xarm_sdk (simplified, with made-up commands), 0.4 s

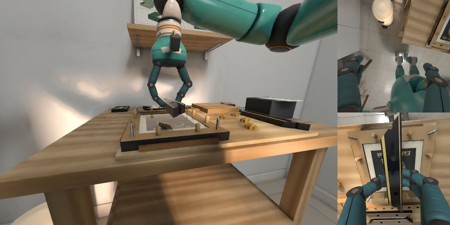R 461 -150 887, -1 -1 -100, 17 98 -1, 29, tips 0 -24 144, 12 23 147, -12 23 146. L 359 192 1069, 0 0 -100, 0 -100 0, 126, tips 0 75 145, 12 -74 147, -12 -74 147. Base. Camera 177 -35 923, 91 -36 -22, -37 -93 0
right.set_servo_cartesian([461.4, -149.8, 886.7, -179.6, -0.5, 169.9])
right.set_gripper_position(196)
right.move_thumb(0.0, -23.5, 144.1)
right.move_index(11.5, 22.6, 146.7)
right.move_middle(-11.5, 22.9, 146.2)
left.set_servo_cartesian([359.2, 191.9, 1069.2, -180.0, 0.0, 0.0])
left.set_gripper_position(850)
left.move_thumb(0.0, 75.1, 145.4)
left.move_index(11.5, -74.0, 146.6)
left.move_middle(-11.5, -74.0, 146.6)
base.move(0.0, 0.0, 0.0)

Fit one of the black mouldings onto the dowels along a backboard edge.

right.set_servo_cartesian([480.0, -63.7, 885.9, -179.9, -0.4, 169.8])
right.set_gripper_position(95)
right.move_thumb(0.0, 11.6, 125.2)
right.move_index(11.5, -7.6, 133.7)
right.move_middle(-11.5, -7.1, 133.2)
left.set_servo_cartesian([359.4, 191.9, 1069.7, -180.0, 0.0, 0.0])
